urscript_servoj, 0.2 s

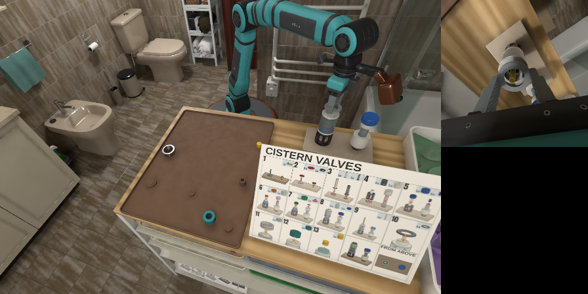R joints -18 11 75 0 95 -21, 726 220 198, 0 0 -100, -64 77 0, 49. Base. Camera 1304 -191 737, -67 2 -74, 15 98 -11
servoj([-0.3204, 0.1871, 1.3023, -0.0025, 1.6505, -0.3699])
rq_move(142)
set_base([0.000, 0.000, 0.0000])

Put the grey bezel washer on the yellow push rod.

servoj([-0.3170, 0.1848, 1.3057, -0.0025, 1.6492, -0.3734])
rq_move(164)
set_base([0.000, 0.000, -0.0001])
